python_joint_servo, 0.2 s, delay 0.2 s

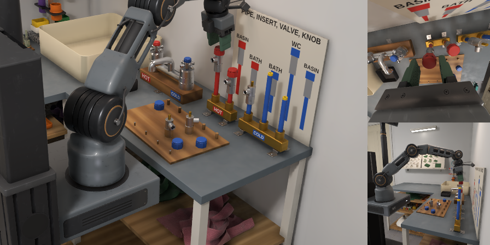R joints -21 42 59 -4 68 22, 632 208 1011, 20 1 -98, 1 -100 -1, 44. Torso joints 450. Base. Camera -546 -1057 1667, 56 67 -48, 79 -62 5
arm.servo_j([-0.369, 0.728, 1.035, -0.069, 1.184, 0.381])
arm.gripper.move(0.044)
torso.move(0.450)
base.move(0.000, 0.000, 0.000)

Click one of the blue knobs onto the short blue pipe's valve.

arm.servo_j([-0.429, 0.497, 1.382, -0.057, 1.115, 0.374])
arm.gripper.move(0.047)
